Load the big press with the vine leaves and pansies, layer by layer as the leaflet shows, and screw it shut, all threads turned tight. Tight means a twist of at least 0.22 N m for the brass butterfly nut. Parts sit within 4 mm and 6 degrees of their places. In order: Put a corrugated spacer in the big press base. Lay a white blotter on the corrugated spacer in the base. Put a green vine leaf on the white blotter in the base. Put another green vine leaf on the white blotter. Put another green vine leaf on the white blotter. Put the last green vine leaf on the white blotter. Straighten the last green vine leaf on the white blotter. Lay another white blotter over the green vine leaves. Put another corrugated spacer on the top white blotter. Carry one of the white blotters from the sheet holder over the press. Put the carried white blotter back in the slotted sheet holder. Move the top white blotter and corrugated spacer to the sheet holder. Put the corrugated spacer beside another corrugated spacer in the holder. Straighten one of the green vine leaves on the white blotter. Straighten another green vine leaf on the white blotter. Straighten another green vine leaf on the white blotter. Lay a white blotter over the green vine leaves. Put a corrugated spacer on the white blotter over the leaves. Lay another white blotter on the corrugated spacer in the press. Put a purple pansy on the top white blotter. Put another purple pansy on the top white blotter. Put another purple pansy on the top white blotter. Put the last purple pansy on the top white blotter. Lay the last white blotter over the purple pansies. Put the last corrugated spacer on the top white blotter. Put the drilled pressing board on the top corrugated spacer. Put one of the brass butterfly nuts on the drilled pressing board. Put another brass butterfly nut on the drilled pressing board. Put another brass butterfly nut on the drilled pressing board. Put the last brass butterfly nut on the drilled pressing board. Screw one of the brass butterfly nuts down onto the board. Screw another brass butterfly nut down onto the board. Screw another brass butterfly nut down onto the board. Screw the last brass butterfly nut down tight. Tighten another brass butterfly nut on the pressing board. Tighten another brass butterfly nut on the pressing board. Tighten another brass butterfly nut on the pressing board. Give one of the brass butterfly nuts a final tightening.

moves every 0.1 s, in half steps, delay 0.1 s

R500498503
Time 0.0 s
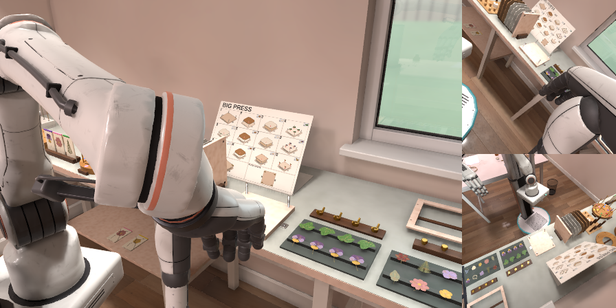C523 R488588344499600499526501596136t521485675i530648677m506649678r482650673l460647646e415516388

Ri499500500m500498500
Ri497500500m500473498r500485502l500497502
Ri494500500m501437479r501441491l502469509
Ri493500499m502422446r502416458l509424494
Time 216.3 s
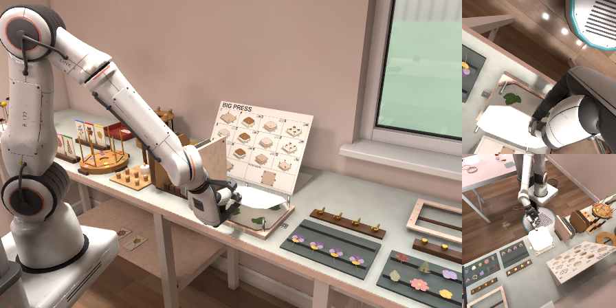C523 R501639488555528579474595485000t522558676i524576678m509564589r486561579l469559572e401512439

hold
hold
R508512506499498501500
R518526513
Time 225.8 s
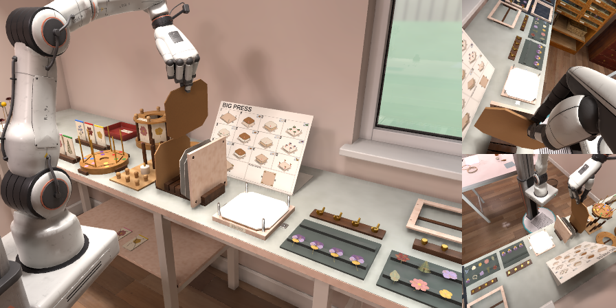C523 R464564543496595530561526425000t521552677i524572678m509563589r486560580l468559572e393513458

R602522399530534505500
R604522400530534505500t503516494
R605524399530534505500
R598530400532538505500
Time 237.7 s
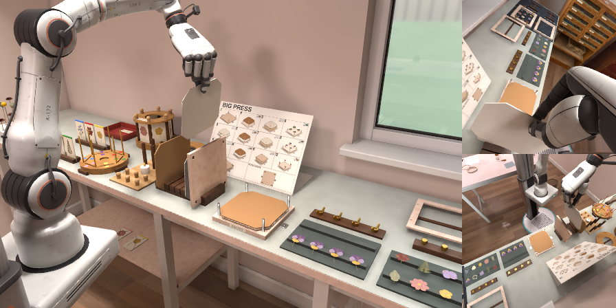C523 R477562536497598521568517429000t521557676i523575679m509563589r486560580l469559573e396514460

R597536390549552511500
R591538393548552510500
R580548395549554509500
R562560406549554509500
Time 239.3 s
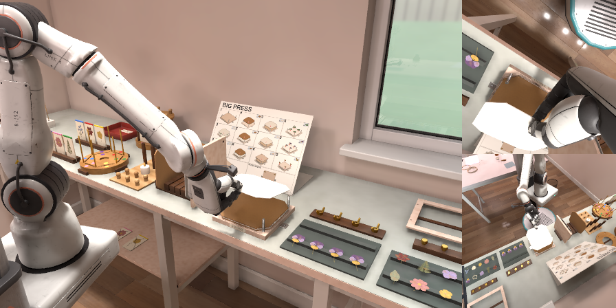C523 R501629488555527579475596485000t522557676i523575679m509564589r486561580l469559572e393510438

R496532498
R497512500
hold
hold
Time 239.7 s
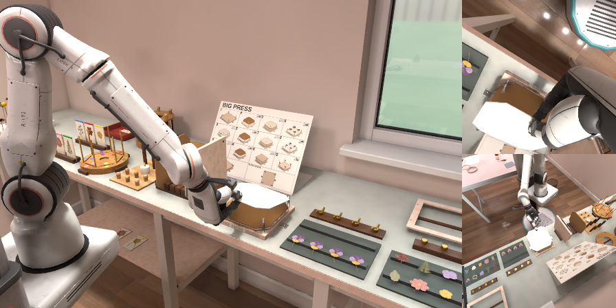C523 R501637487555527579475596485000t522557676i523575679m509564589r486561580l469559572e399511439

R500500500499500501500
hold
R501506507497498500500
R504520519492496500500
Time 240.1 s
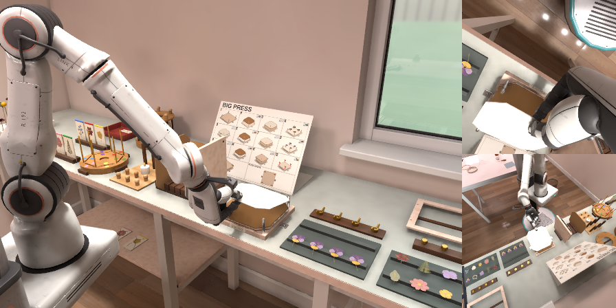C523 R501637487555528579474595484000t522557676i523575679m509564589r486561579l469559572e399511439

R505528523490496501500
R505528517
R501528507497498500500
R497528497
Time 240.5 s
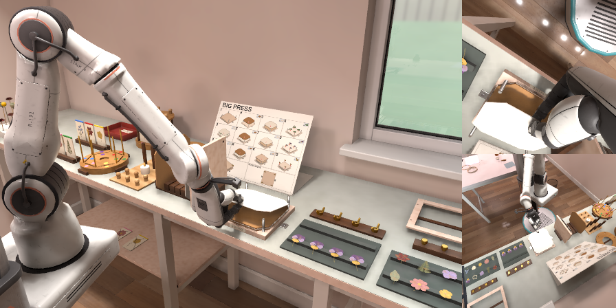C523 R502644491553532579474594479000t522557676i523575679m509564589r486561579l469559572e404512440

R495528494
R495528494
R495522494
hold
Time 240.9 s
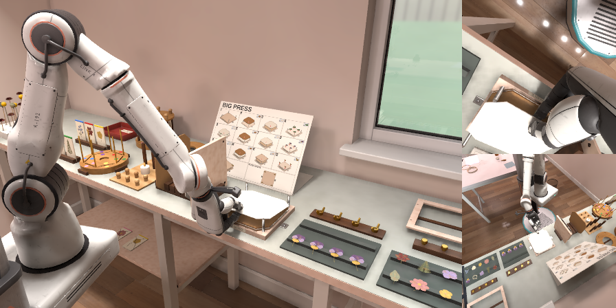C523 R501650490552532579475594478000t522557676i523575679m509564589r486561579l469559572e410514441

hold
hold
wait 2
R500500503
hold
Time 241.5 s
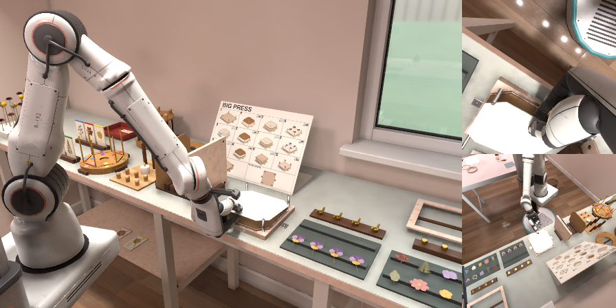C523 R501650490553532579475594478000t521557676i523575679m509564589r486561579l469559572e411514441

R499500501
hold
hold
R497498497t502506498i501493498
R495498494t499500500i500499500
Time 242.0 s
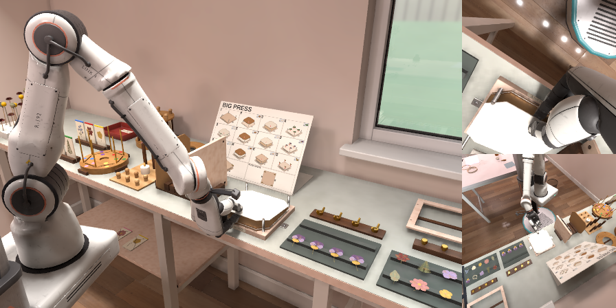C523 R501651490553532579475594478000t522557676i523575679m509564589r486561579l469559572e411514441

R489500488t500499500i500501500
R485500484t500498500i500501500
R482498478i500502499
R482494475t501498500i500503500
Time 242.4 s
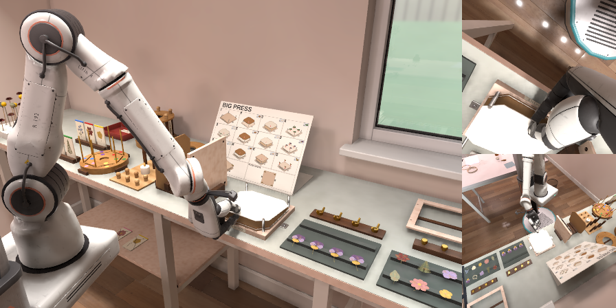C523 R499651488553532579475594478000t521555677i523576679m509563589r486561579l469559572e409514440

R482478475t500493500i499508500m500499506r500500504l501498504
R484462480500496500500t500495500r500498505l500498504
R489448483494484500500i499505500m500499511r500497510l501497508
R499444490487472498500
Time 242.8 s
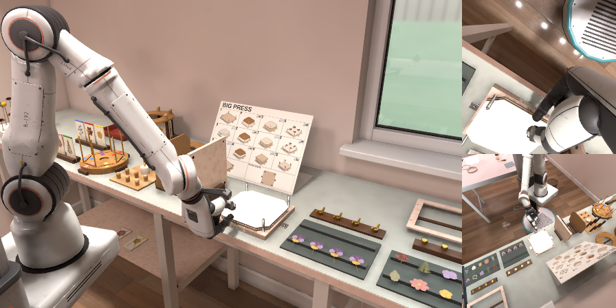C523 R495645482551533580475594477002t521549677i523583679m509563595r486559584l469557576e402512438

R507440496480458497500m500501506r500500505l501500504
R510442502477450496500m500500503r500500503l501500502
R514444503477448496500m499500503r500500503l500500503
R513448505479450498500
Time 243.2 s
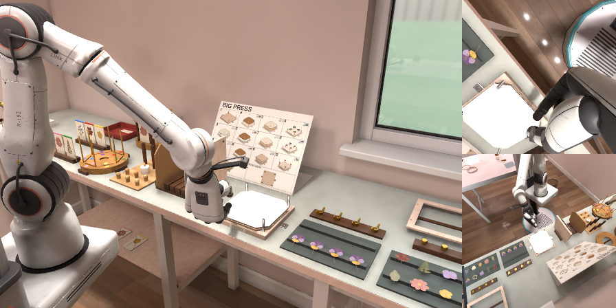C523 R495633482526544586487590458002t521549677i522584679m509562602r486558591l470556582e396511438

R510456505483458499500m500500503r500499502l500500502
R507470504487470498500l501500501
R504484504
R501494501
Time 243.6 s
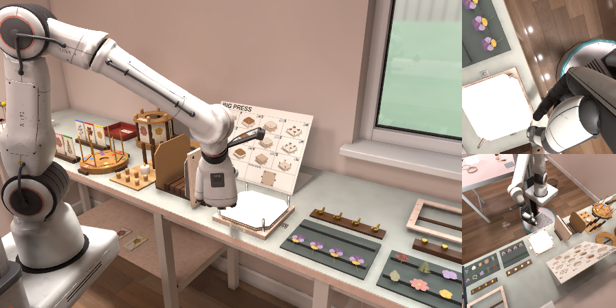C523 R496626482503554584501584445002t521549677i522584679m509562605r486557594l470556584e398511438

R499498501501498499500
hold
hold
R500500500
Rt500493502i499510502
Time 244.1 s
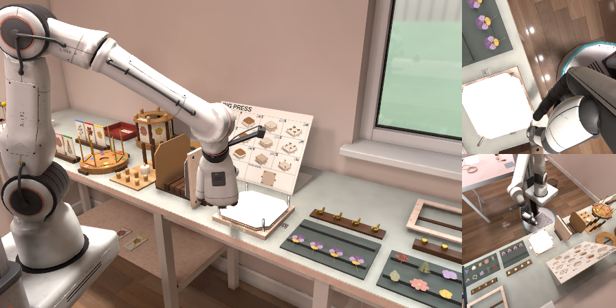C523 R496625482503554584502584446002t521549677i522584679m509562606r486557594l470556584e398511439

Rt499474504i498531504
Rt500453502i498547501
Rt500448498i499551495
Rt501460495i501535494
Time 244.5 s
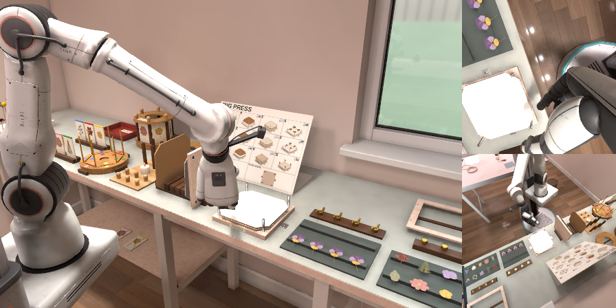C523 R496625482503554584502584446056t521515680i520622682m509562606r486557594l470556584e398511439

hold
hold
hold
hold
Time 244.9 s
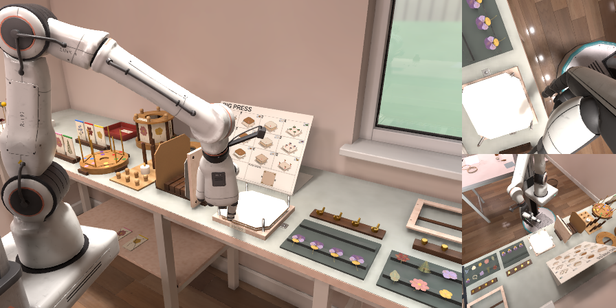C523 R496625482503554584502584446099t521485675i521648676m509562606r486557594l470556584e398511439

R500498500t500504501i500496501
R508498500492494500500t500510501i500488502
R517500501480486497500t500514501i500483502
R528502504469476493500t500513500i500486500
R537502504462468489500t500511500i500489500
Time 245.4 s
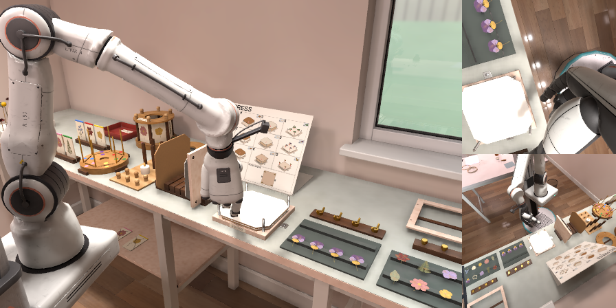C523 R498626482498562579508578438079t522497677i521633678m509562606r486557594l470556584e400511439

R549504506454458483500t500512500i500489500
R555508506447450478500t500513500i500487500
R558512509444444473500t500512500i500489500
R555518509447440470500t500510499i500489492
